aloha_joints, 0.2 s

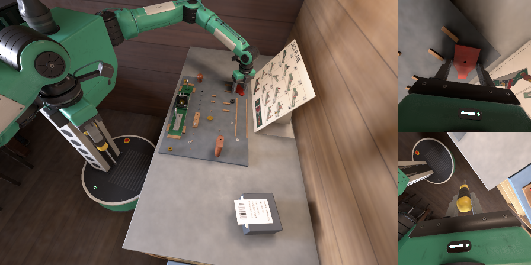R joints 116 60 -77 127 -56 108 5, 375 -255 335, 0 1 -100, 94 -35 -1, 28. L joints 97 48 -114 73 100 -74 -27, 687 422 26, -1 1 -100, 76 65 0, 64. Torso joints 613. Base. Camera 694 -435 716, -15 57 -81, 95 31 4
[1.690, 0.846, -1.985, 1.279, 1.741, -1.290, -0.476, 0.58, 2.032, 1.048, -1.344, 2.217, -0.978, 1.892, 0.084, 0.26, 0.613, 0.000, 0.000, 0.000]

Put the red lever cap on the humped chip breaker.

[1.692, 0.846, -1.985, 1.279, 1.741, -1.292, -0.475, 0.39, 2.032, 1.048, -1.344, 2.217, -0.977, 1.893, 0.084, 0.00, 0.613, 0.000, 0.000, 0.000]
